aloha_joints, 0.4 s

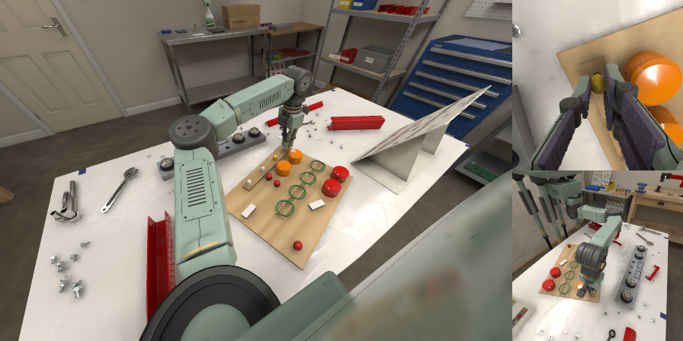R joints 6 99 84 76 83 97 4, 656 -418 57, 0 0 -100, -100 -5 0, 13. Torso joints 576. Base. Head -29 48. Camera 225 -38 504, 59 -32 -74, -48 -88 0
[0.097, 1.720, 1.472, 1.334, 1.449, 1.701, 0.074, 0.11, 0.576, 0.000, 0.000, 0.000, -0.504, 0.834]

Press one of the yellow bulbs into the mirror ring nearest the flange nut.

[0.107, 1.794, 1.436, 1.181, 1.413, 1.780, 0.200, 0.00, 0.576, 0.000, 0.000, 0.000, -0.502, 0.833]
